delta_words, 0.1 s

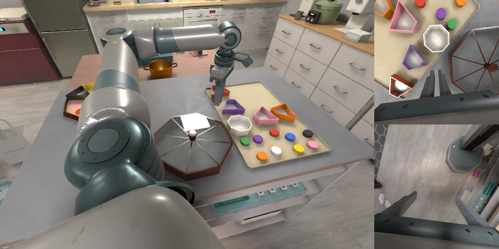R 524 242 -251, 0 100 0, -47 0 88, 128. L 130 439 593, 0 100 0, -49 0 -87, 12. Base. Head 62 44. Camera 536, 0 70 72, 100 0 0

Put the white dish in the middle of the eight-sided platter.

R right 0 tipaway 0 L right 77 down 2 near 22 cw 4 B500500500
